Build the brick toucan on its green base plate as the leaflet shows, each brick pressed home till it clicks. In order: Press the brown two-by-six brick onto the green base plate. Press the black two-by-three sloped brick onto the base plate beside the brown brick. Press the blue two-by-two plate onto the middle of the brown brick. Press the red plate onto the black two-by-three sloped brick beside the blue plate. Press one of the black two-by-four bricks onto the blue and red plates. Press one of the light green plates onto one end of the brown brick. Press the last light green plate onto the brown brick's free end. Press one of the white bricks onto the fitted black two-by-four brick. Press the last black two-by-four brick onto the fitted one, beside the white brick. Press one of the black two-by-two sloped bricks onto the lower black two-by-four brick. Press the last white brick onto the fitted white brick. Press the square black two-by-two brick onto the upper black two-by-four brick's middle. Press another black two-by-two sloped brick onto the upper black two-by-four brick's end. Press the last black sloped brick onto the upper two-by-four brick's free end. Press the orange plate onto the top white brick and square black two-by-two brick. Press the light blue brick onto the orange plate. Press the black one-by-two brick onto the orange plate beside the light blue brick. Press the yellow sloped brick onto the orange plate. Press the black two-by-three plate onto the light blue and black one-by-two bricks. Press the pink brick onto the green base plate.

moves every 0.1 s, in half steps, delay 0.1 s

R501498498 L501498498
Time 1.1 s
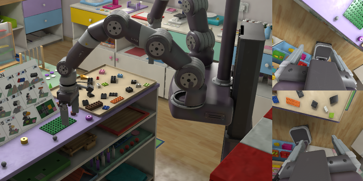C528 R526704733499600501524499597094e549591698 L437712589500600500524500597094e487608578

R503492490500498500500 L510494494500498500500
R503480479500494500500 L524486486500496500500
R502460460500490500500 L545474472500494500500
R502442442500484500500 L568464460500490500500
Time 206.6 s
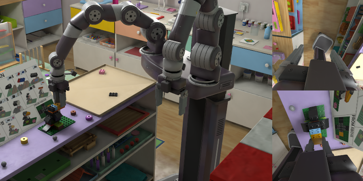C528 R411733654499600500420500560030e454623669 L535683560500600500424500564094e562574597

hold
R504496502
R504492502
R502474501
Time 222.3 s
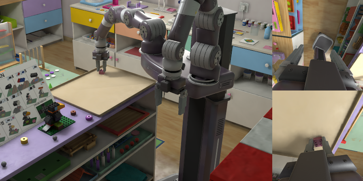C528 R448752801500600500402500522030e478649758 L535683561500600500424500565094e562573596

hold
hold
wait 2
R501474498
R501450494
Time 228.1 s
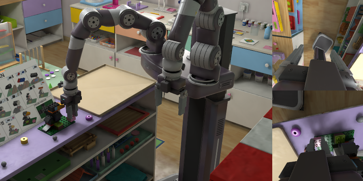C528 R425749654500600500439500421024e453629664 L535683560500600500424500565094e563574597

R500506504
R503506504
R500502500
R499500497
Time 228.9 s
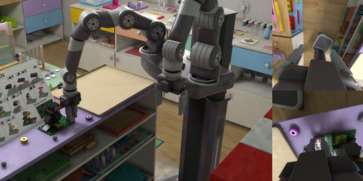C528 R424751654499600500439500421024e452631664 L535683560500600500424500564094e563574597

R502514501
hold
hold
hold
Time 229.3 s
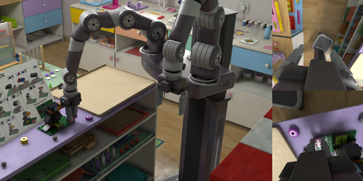C528 R425752654499600500439500421024e452632664 L536683560500600500424500565094e562574597

R501514503496500495500
R501514503491500491500
R501514503495500493500
hold
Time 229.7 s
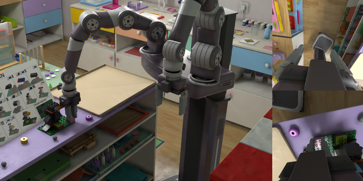C528 R424752654503600497439499420024e451632666 L536683560500600500424500565094e562574597

R501514503499500497500
hold
hold
R501504503
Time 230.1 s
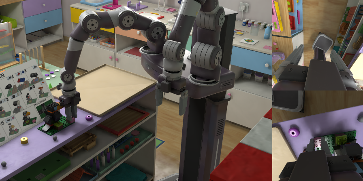C528 R424752654503600497440499420024e451633666 L536683560500600500424500564094e562574597

R502498501499500497510
R502496501499500497508
R502490501
R502472501
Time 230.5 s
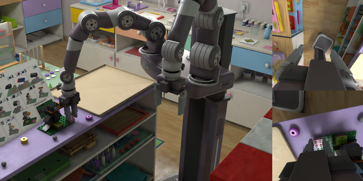C528 R424752654504600496440500420032e451632666 L535683560500600500424500565094e563574597

R502450501
R504428497501500503500
R506412497503500504500
R509402496504500502500
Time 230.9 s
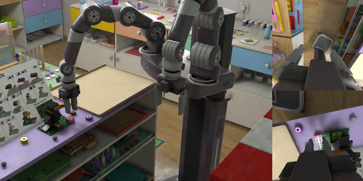C528 R425739654502600497440499420032e454623667 L535683560500600500424500564094e563574597

R511396497504500502500
R521400503504500502500
R539412512504500502500
R565438527
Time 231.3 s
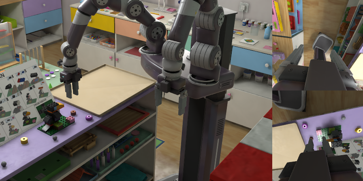C528 R428717654500600499439499420032e463605668 L535683560500600500424500564094e563574597

R585460540503500499538
R592472544
R589476542
R570482534
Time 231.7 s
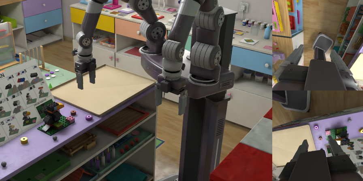C528 R446709662499600500439500421070e475591673 L535683560500600500424500564094e563574597

R545488522
R524494511
hold
hold
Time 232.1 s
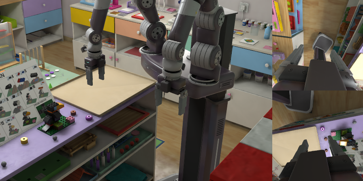C528 R455707666499600500439500421070e481586676 L535683560500600500424500565094e562574597

hold
hold
hold
hold
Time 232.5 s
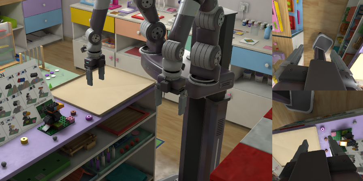C528 R455707666500600500439500420070e481586675 L535683560500600500424500565094e562574597

hold
hold
hold
hold
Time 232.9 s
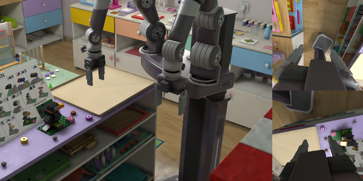C528 R455707666500600501439500420070e481586675 L535683560500600500424500565094e563574597

done
